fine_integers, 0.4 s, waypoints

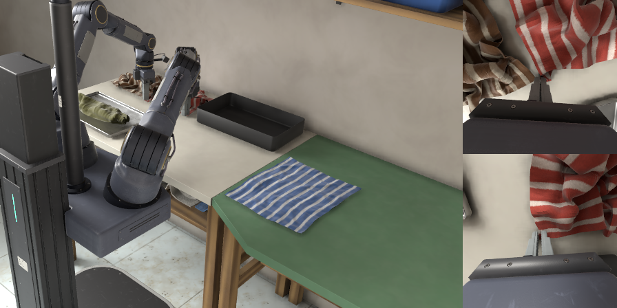R 585 146 14, 3 1 -100, 100 8 3, 7. L 570 351 16, -1 -3 -100, -42 -91 3, 1. Base. Camera -837 -1174 919, 69 53 -49, 63 -77 7
58463,14598,1374,21150,22968,388,656,57031,35070,1560,30370,-6633,-94,111,0,0,0

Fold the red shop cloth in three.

58532,14574,1614,21158,22985,363,714,57013,35085,1800,30357,-6623,-182,40,-2,0,-2
